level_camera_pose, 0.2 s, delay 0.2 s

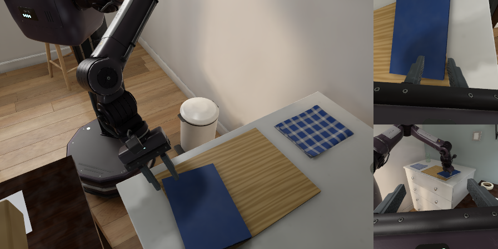R -640 272 620, 95 7 -29, -29 -4 -96, 110. L -43 535 318, 48 80 -36, -87 37 -33, 40. Camera 599, 1 73 68, 100 -2 0
R340568405595507471471496404110 L489634329548580464413537467040

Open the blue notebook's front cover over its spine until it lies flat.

R340568406595507471471495404110 L491640329552578466415542468040
